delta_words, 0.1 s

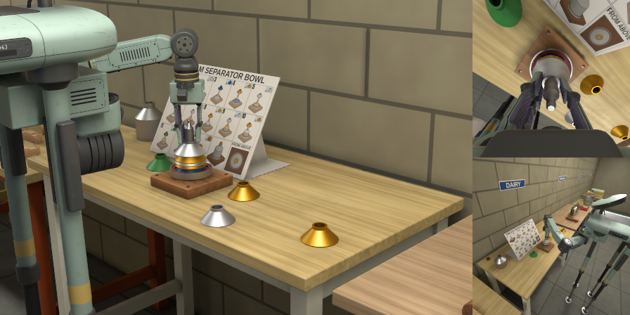R -137 505 1775, 0 100 0, 99 0 -11, 31. Base. Camera 645, -1 31 95, 100 3 0

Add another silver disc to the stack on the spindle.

R down 9 open 15
